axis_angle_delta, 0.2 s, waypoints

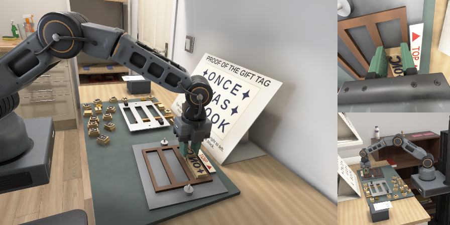R 581 -231 52, 0 0 -100, 100 -8 0, 27. Base. Camera 303 -653 421, 38 81 -45, 92 -39 8

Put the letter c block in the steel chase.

position: 0.0 0.0 -0.8; rotation: -0.09 -0.18 -0.98 0.4; gripper: 3.4
base: 0.0 0.0 -0.1
